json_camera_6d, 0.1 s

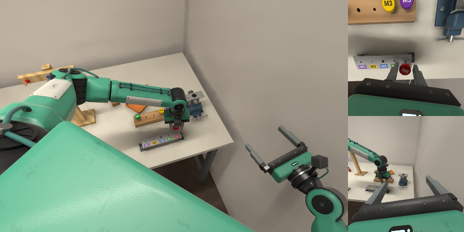R 288 72 580, -37 -65 66, 89 -46 5, 110. L 12 55 897, 0 58 81, 100 -8 6, 39. Camera 853, 0 -58 -81
{"right": {"position": [0.288, 0.072, 0.580], "rotation": [-0.270, -0.606, -0.748, 0.889, -0.456, 0.050], "gripper": 0.110}, "left": {"position": [0.012, 0.055, 0.897], "rotation": [-0.097, -0.809, 0.580, 0.995, -0.079, 0.057], "gripper": 0.039}}

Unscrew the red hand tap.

{"right": {"position": [0.288, 0.072, 0.580], "rotation": [-0.270, -0.606, -0.749, 0.888, -0.456, 0.049], "gripper": 0.110}, "left": {"position": [0.012, 0.054, 0.898], "rotation": [0.373, -0.753, 0.541, 0.928, 0.303, -0.219], "gripper": 0.039}}
